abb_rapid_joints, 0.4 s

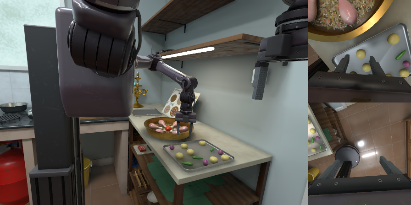R joints -13 139 28 113 -73 45 139, 421 -292 374, 0 0 -100, 0 -100 0, 110. L joints 98 50 -118 108 -68 -2 37, 438 235 86, 0 1 -100, 95 -32 0, 56. Torso joints 779. Base. Camera 120 -542 410, 17 97 -19, 99 -16 5
T_ROB_R: MoveAbsJ [-13.5,139.3,27.8,113.4,-72.5,45.3,139.3], vmax, fine, tool0;
T_ROB_R: g_MoveTo 110.0;
T_ROB_L: MoveAbsJ [98.3,50.4,-118.1,108.1,-67.9,-1.8,37.3], vmax, fine, tool0;
T_ROB_L: g_MoveTo 55.5;
Set_torso [778.7];
Set_base [0.0,0.0,0.0];

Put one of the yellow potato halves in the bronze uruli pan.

T_ROB_R: MoveAbsJ [-13.4,139.2,27.8,113.5,-72.5,45.3,139.3], vmax, fine, tool0;
T_ROB_L: MoveAbsJ [95.6,47.4,-118.0,106.2,-65.9,-2.6,37.5], vmax, fine, tool0;
Set_base [0.0,0.2,0.0];
